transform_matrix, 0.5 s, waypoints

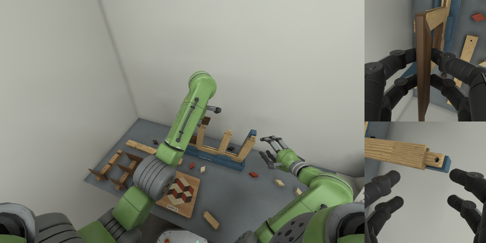R 456 -403 319, 89 12 -44, 43 13 89, 58, tips 18 -37 146, 18 37 146, -18 37 147, -18 -37 146. L 568 -74 398, 38 -4 -92, -88 29 -38, 7, tips 19 11 147, 18 -12 147, -18 -12 147, -18 12 146. Base. Head 0 45. Camera 114 -2 831, 71 0 -71, 0 -100 0
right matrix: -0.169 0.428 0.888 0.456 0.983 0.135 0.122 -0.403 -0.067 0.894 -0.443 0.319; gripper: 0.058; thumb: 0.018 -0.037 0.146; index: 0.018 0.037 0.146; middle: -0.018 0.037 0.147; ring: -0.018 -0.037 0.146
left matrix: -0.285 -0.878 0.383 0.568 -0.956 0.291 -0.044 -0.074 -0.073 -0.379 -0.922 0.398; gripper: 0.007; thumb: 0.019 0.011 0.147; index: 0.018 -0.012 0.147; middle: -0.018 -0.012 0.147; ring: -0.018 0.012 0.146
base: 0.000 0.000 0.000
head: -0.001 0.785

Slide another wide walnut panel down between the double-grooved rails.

right matrix: -0.170 0.427 0.888 0.456 0.983 0.136 0.123 -0.403 -0.068 0.894 -0.443 0.319; index: 0.018 0.037 0.147; ring: -0.018 -0.038 0.146
left matrix: -0.296 -0.865 0.405 0.546 -0.955 0.270 -0.121 -0.175 -0.004 -0.423 -0.906 0.377; gripper: 0.000; thumb: 0.019 -0.006 0.139; index: 0.018 0.012 0.135; middle: -0.018 0.012 0.135; ring: -0.018 -0.011 0.135
